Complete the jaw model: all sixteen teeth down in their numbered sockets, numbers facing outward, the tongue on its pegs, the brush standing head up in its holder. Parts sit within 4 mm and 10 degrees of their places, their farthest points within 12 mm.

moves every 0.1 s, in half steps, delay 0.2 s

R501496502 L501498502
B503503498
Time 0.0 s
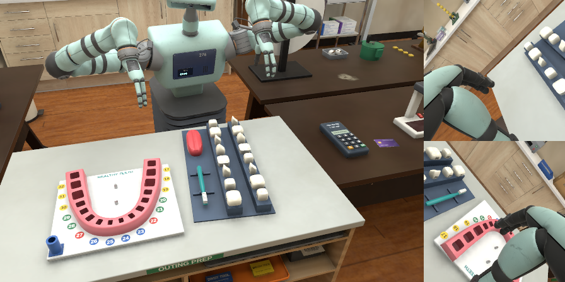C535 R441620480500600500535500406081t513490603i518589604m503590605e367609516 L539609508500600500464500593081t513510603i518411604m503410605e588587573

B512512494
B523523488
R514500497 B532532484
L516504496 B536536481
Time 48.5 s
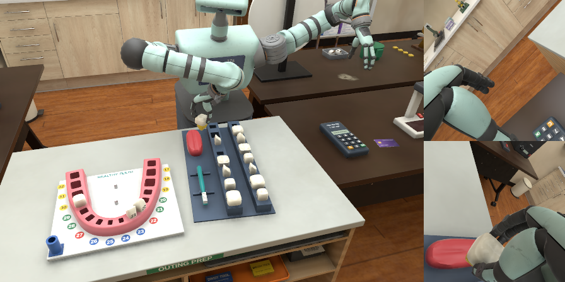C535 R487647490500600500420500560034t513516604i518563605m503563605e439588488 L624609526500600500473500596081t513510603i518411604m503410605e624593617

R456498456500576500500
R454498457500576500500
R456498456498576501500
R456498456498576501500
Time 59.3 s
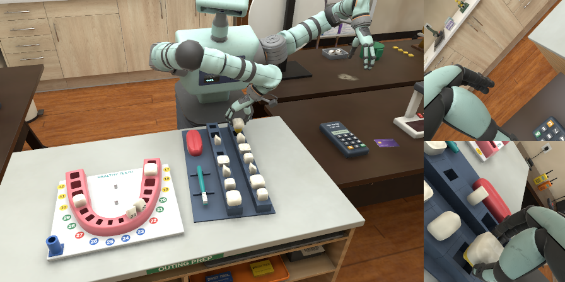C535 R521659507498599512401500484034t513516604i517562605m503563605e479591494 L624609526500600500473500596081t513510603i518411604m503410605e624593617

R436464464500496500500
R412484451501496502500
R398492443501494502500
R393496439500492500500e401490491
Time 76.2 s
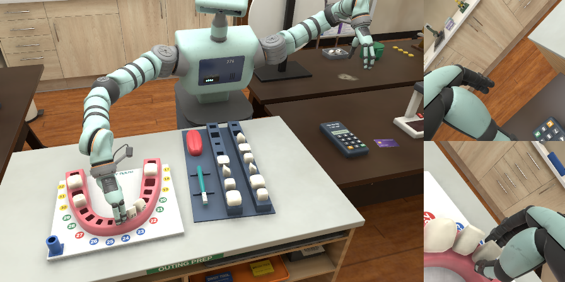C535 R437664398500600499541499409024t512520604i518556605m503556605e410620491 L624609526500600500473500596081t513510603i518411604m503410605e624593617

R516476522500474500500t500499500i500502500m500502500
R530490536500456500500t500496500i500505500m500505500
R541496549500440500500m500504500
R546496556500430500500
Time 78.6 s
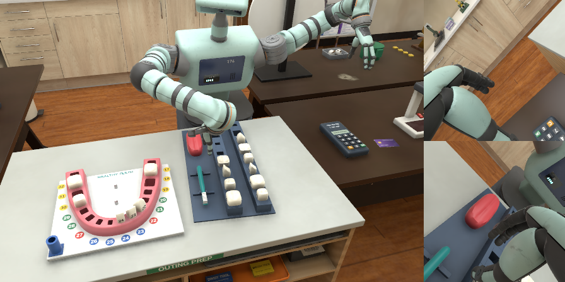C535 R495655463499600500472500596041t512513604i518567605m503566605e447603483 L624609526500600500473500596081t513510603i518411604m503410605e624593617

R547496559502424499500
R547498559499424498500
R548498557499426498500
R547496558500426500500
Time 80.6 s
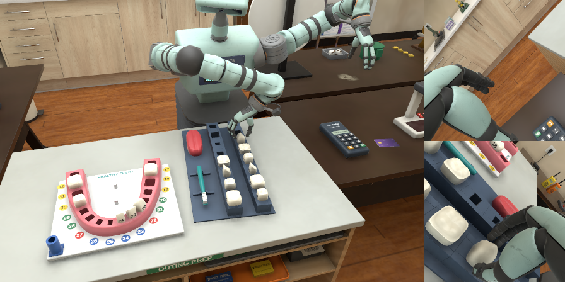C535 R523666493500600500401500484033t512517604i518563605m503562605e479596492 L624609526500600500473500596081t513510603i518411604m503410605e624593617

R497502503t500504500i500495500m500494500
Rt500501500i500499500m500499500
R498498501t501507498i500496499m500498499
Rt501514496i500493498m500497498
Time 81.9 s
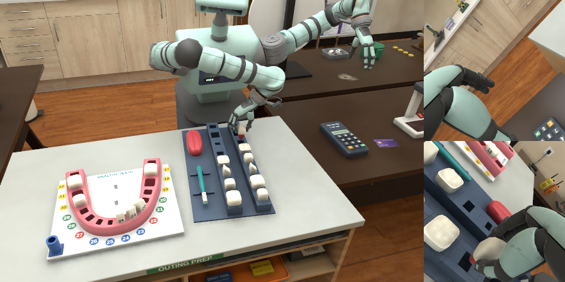C535 R523657493500600500401500484023t513521604i517557605m503557605e478590494 L624609526500600500473500596081t513510603i518411604m503410605e624593617

R437472449500488500500e436478489
R420488433500484500500
R409496425500482500500
R406498424498480501500
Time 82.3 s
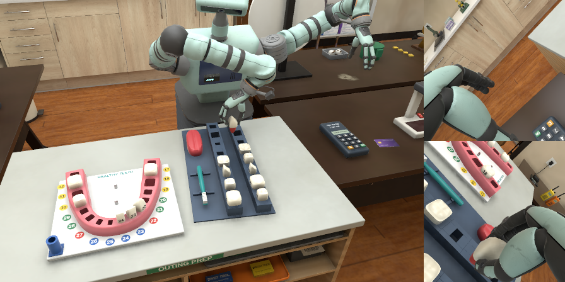C535 R512647484501600500403501477023t513521604i517557605m503557605e468581495 L624609526500600500473500596081t513510603i518411604m503410605e624593617

R406498424498480501500
R406496424499482503500
R405496422499482503500
R405498422498480501500
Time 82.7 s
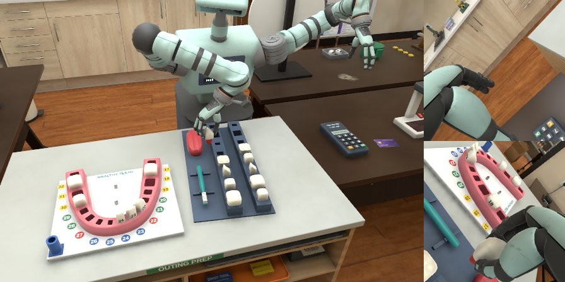C535 R492647466501600500407501463023t513521604i517557605m503557605e448578493 L624609526500600500473500596081t513510603i518411604m503410605e624593617

R404498422498480501500
R403498421498480501500
R405498420498482501500
R405498422498482501500
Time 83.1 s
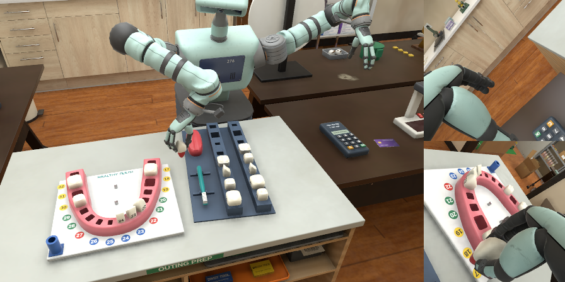C535 R471647449500600501414500450023t513521604i517557605m503557605e431579495 L624609526500600500473500596081t513510603i518411604m503410605e624593617

R405498422498480501500
R405498420498480501500
R405498420497480499500t500516496m501494498
R405496422497480499500
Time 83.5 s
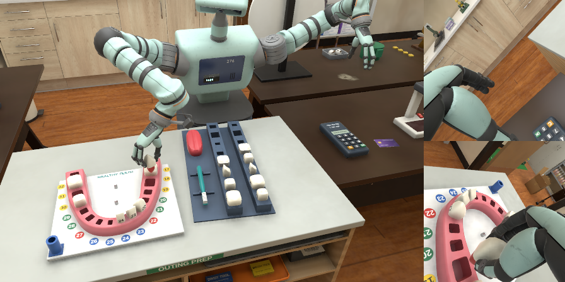C535 R450647431500600501422500437023t513521604i517557605m503557605e418583497 L624609526500600500473500596081t513510603i518411604m503410605e624593617

R405496422498482501500
R408498423498482501500
R413498425496482499500
R429504439496484499500
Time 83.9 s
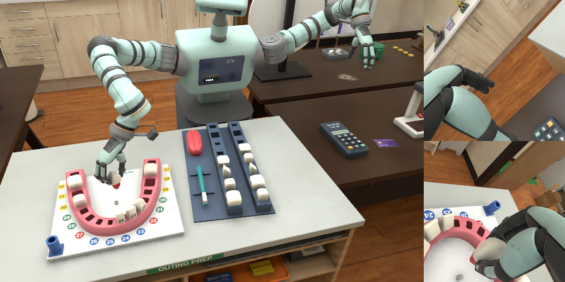C535 R430647413500600501432501427023t512521604i517557605m503557605e412589497 L624609526500600500473500596081t513510603i518411604m503410605e624593617

R448512457498488501500
R470528475
R488542490
R499536498
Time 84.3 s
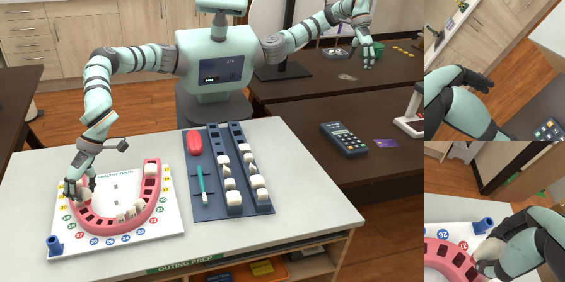C535 R415650401500600501440501420023t512521604i517557605m503557605e413597493 L624609526500600500473500596081t513510603i518411604m503410605e624593617

R501520502
R501508502498498501500
R499500503
hold
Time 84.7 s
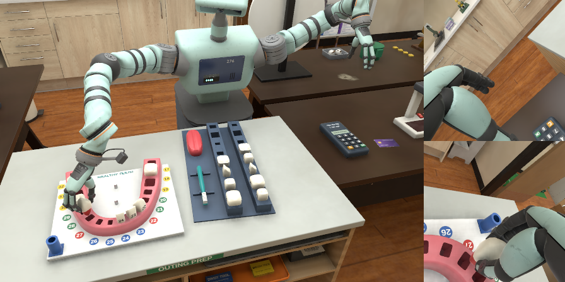C535 R415657400500600500440500420023t512521604i517557605m503557605e414601492 L624609526500600500473500596081t513510603i518411604m503410605e624593617

hold
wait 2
R501496504
R504496505
R501496504
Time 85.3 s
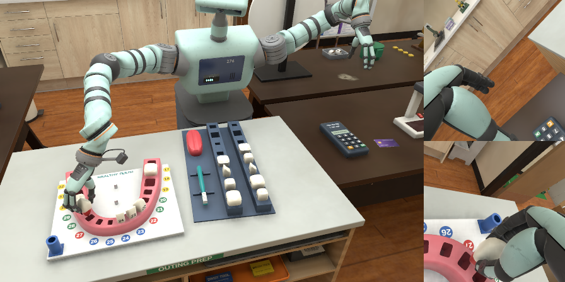C535 R415657400500600500441500419023t512521604i517557605m503557605e413601492 L624609526500600500473500596081t513510603i518411604m503410605e624593617

hold
hold
R503506501
R504516501
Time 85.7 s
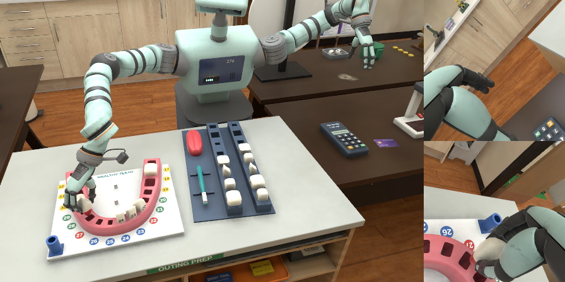C535 R415657400500600500441500420023t512521604i517557605m503557605e413601492 L624609526500600500473500596081t513510603i518411604m503410605e624593617

R503522501
R501524502
R499526504
R499524504
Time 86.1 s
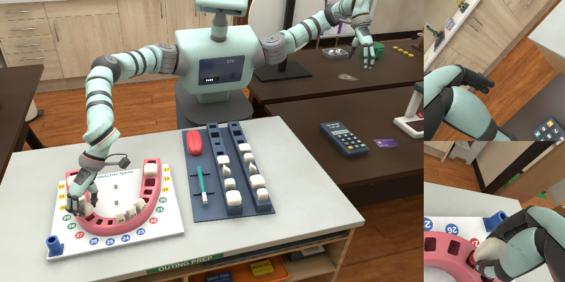C535 R416662400500600500441500420023t512521604i517557605m503557605e414603491 L624609526500600500473500596081t513510603i518411604m503410605e624593617

R499520503
R500516500503500501500
R501510502
R499504503500500500500
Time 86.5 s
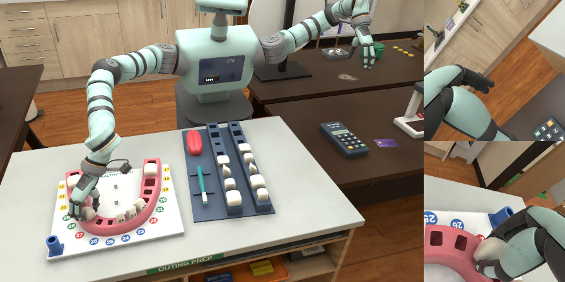C535 R416666400500600500441500420023t512521604i517557605m503557605e414605491 L624609526500600500473500596081t513510603i518411604m503410605e624593617

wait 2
R499500503t501508498i500495499m500497499
Rt500499500i500499500m500499500
R499498503i500501500m500501500
R501494504t500499500i500502500m500502500
R501486504t500498500i500502500m500503500
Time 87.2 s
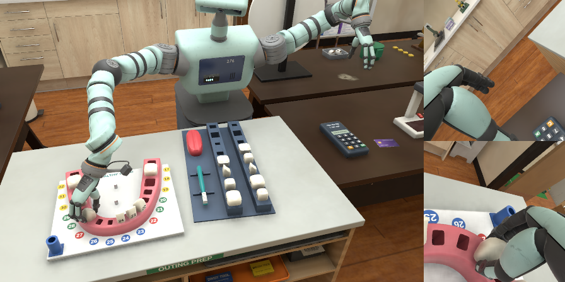C535 R416667400499600500441500419025t512520604i517557605m503558605e414605490 L624609526500600500473500596081t513510603i518411604m503410605e624593617

R499474503t500497500i500503500m500503500
R499452503t500493500i500506500m500506500
R501440504500502500500t501495500
R503454509500508500500
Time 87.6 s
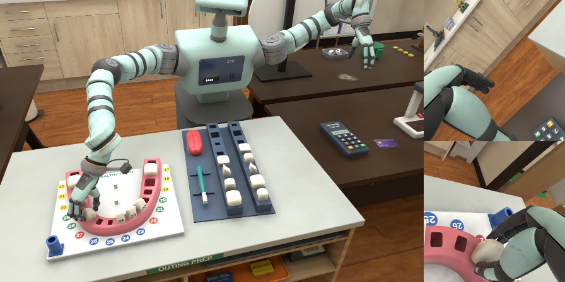C535 R416664400499600501441500420030t511518604i517560605m503561605e414604491 L624609526500600500473500596081t513510603i518411604m503410605e624593617

R510474516500516500500
R523488528500534500500t501494500i500506500m500506500
R535494543500550500500m500505500
R545496554500562500500
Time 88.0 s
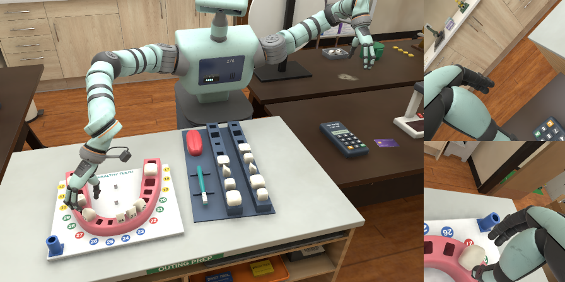C535 R417655401499600501436500423039t512514604i517565605m503566606e415599492 L624608526500600500473500596081t513510603i518411604m503410605e624593617

R552496562500572500500
R556498565502574499500t500499500
R558498566502574499500
R561498567503576501500
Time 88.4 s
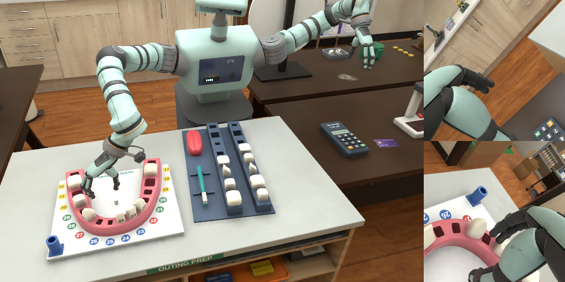C535 R426655412500600500408500460050t513508604i517571605m503571605e421594491 L624609526500600500473500596081t513510603i518411604m503410605e624593617

R563498568503576501500
R567498567502574499500
R569498566502574499500
R570498568502576499500
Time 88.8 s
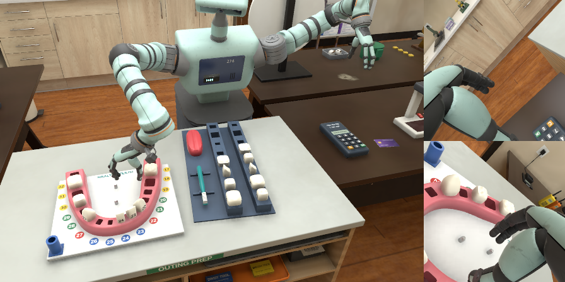C535 R440655426500600500401500516051t513508604i517571605m503571605e432592488 L624609526500600500473500596081t513510603i518411604m503410605e624593617

R573498567502576499500
R575500564501574497500
R576500564501574497500
R578498561504576499500
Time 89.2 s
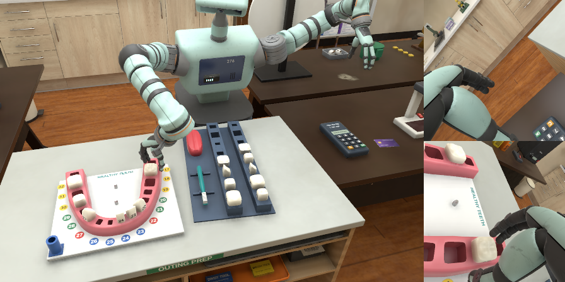C535 R456654441500600499426500567051t513508604i517571605m503571605e438592487 L624609526500600500473500596081t513510603i518411604m503410605e624593617

R579498558504576499500
R580500556501576497500
R581498553501576497500e469560492
R580498550501574497500
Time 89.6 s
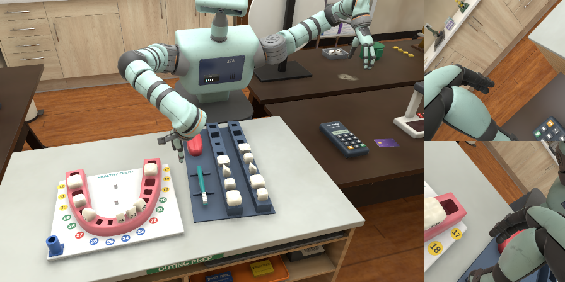C535 R473654454500600500473500596051t513508604i517571605m503571605e436598485 L624609526500600500473500596081t513510603i518411604m503410605e624593617

R582498549501576497500
R583498546501576497500
R582496543501576496500
R580496539501576496500
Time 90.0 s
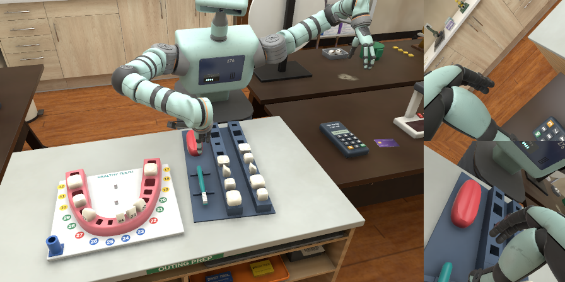C535 R492655464499600499530501596051t513508604i517571605m503571605e430609484 L624609526500600500473500596081t513510603i518411604m503410605e624593617

R580498537503576497500
R576498534501576497500
R574498533499572496500
R562500529501562496500
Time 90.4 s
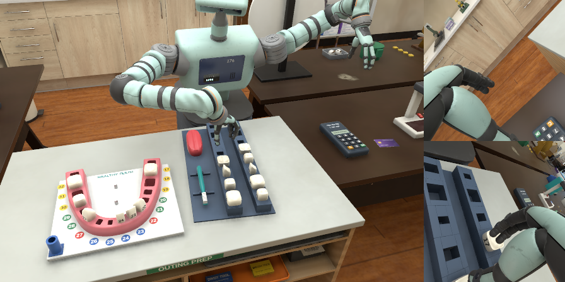C535 R510655473499600500577501564051t513508604i517571605m503571605e428616484 L624609526500600500473500596081t513510603i518411604m503410605e624593617

R546506521502550495500
R528514513501532496500
R514516508499514498500
R504508505499506498500
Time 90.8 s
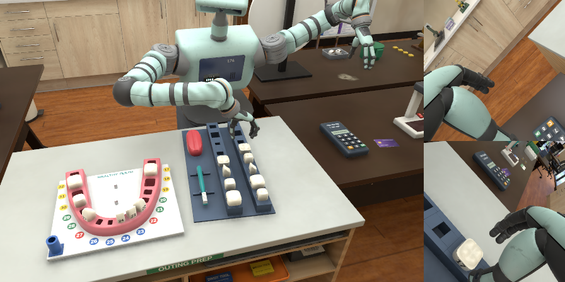C535 R524656479499600500597501522051t513508604i517571605m503571605e430618483 L624609526500600500473500596081t513510603i518411604m503410605e624593617

hold
hold
hold
hold
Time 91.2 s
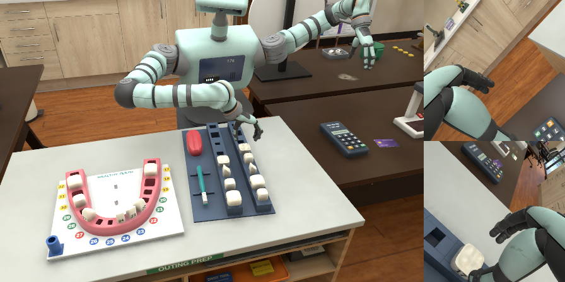C535 R526658480500600500599500515051t513508604i517571605m503571605e431619483 L624609526500600500473500596081t513510603i518411604m503410605e624593617

R496498499
hold
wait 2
R497512503
R497526503500498500500t500503500i500497500m500497500
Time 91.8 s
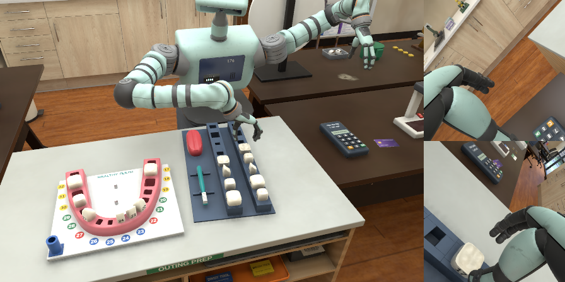C535 R525658479500600500599500515051t513508604i517571605m503571605e430619483 L624609526500600500473500596081t513510603i518411604m503410605e624593617

R496536501t500505500i500495500m500495500
R496540501t500505500i500495500m500495500
R496530501t500505500i500495500m500495500
R496518501t500504500i500495500m500495500
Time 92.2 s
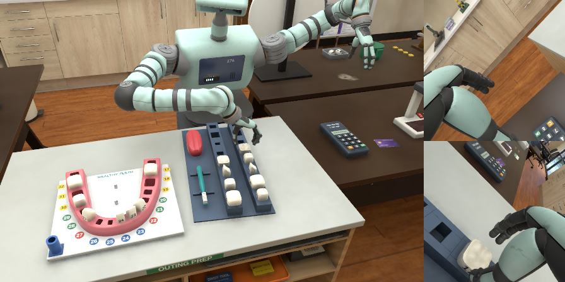C535 R525664479500600500599500516046t513510604i517568605m503569606e430622483 L624609526500600500473500596081t513510603i518411604m503410605e624593617

R499508503t500504500i500495500m500494500
Rt500504500i500495500m500494500
Rt499500500i501500500m500499500
Rt500508499i500496500m500498499
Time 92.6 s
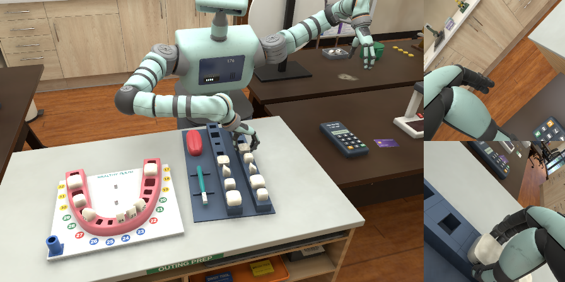C535 R525669479500600500599500516036t513514605i517563605m503562606e430625484 L624609526500600500473500596081t513510603i518411604m503410605e624593617

Rt501517497i500491498m500495498
Rt502523494i499487496m500493497
R498496501i500487497
R498488501t502522494i500486496m500491497
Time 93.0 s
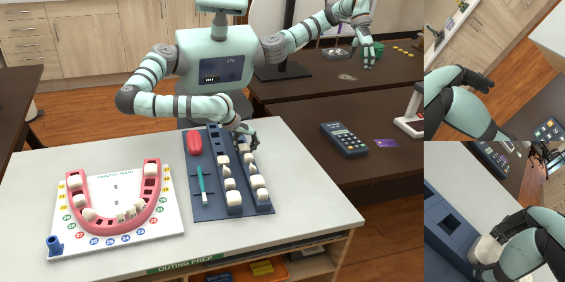C535 R525669480500600500599500516034t513515605i518561605m503561605e430625484 L624609526500600500473500596081t513510603i518411604m503410605e624593617

R496476501e501482497
R497450503m501491498
R498426501
R494416500500494500500
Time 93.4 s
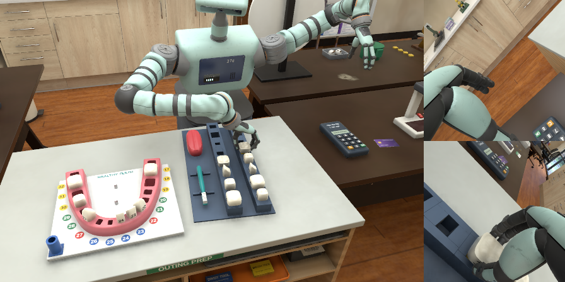C535 R525667479500600500599500516032t513516604i518561605m503561605e430623483 L624609526500600500473500596081t513510603i518411604m503410605e624593617

R485422499501484502500
R470446494501468502500
R456470490500452500500
R446486486500440500500
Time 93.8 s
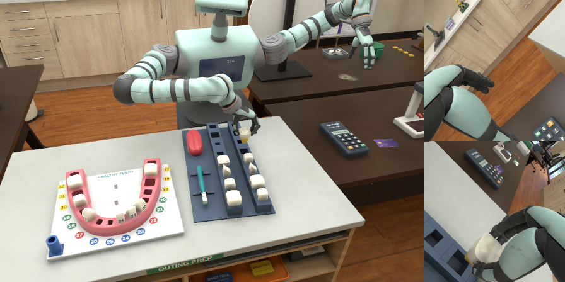C535 R524651479500600500598500522032t513516604i518561605m504561605e430614483 L624609526500600500473500596081t513510603i518411604m503410605e624593617

R437496485502430499500
R434498484502426499500
R434498484500426500500
R435498485499426503500
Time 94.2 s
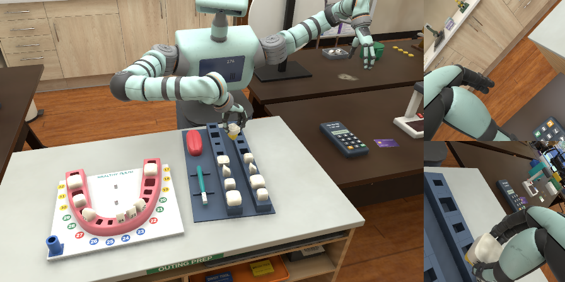C535 R512647476500600500579500562032t513516604i518561605m504561605e428613484 L624609526500600500473500596081t513510603i518411604m503410605e624593617

R435498485499426503500
R434500484501426502500
R434500484501426502500
R434498484499426503500
